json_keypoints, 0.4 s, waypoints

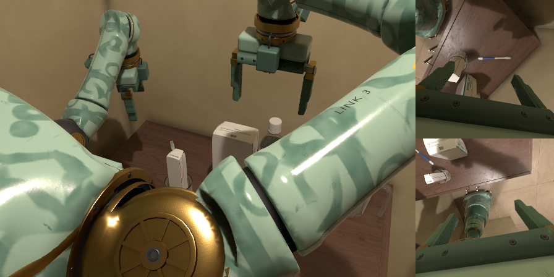R 436 -207 479, 0 0 -100, 0 -100 0, 110. L 552 174 312, 11 2 -99, 91 39 11, 110. Camera -111 -337 835, 71 33 -63, 41 -91 -2
{"right": {"points": [435.6, -206.3, 599.4, 436.1, -141.5, 479.3, 436.3, -271.5, 479.5]}, "left": {"points": [538.3, 172.0, 431.5, 611.4, 199.7, 319.6, 492.6, 148.9, 304.9]}}

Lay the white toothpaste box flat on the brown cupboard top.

{"right": {"points": [435.6, -206.4, 599.2, 436.0, -141.6, 479.1, 436.2, -271.6, 479.3]}, "left": {"points": [542.2, 88.2, 399.4, 600.8, 42.5, 285.0, 508.8, 133.9, 275.2]}}
